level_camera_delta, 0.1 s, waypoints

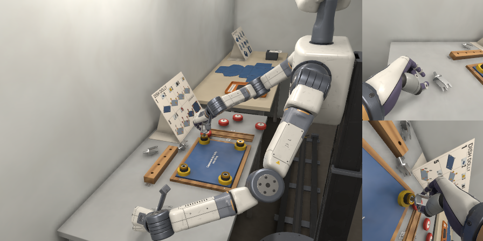R 87 750 1419, 23 87 44, -91 3 42, 15, tips 11 26 124, 15 66 125, 6 45 63, -10 43 56, -22 42 51. L -135 785 842, 24 71 66, 94 0 -34, 7, tips 15 -31 124, 16 -62 125, 7 -43 74, -10 -40 66, -21 -39 59. Base. Camera 847, -2 44 90, 100 4 0

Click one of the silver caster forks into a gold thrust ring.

R500502500500500500486t503518495i503482495m500500500r500499500l501499501 L500500500500500500501t500500500i500500500m500499500r500500500l500499499 B500500500
